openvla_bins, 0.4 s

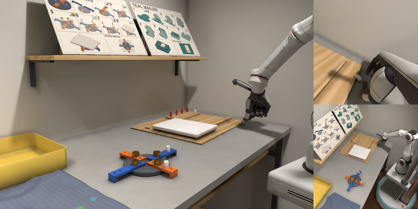R 498 90 1395, -19 93 32, 63 -14 77, 13, tips 24 42 154, 25 91 157, 9 62 106, -14 58 92, -30 56 85. Base. Camera 358, 0 -98 -18

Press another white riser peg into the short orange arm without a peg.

128 122 127 128 128 128 24 128 128 128 128 128 128 128 128 128 128 128 128 128 128 128 128 128 128
